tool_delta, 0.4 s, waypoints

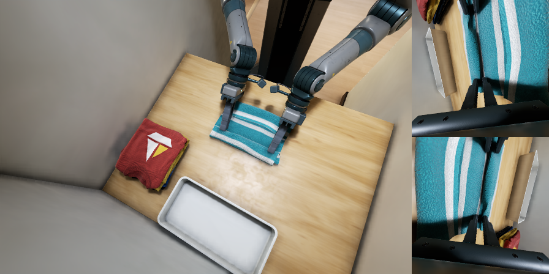R -26 784 313, -29 70 -66, -32 -72 -62, 15. L 146 784 219, -37 69 -62, 31 72 62, 14. Camera 812, -12 94 33, 99 12 0

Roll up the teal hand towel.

R500504494502500500500 L501495495498500500500
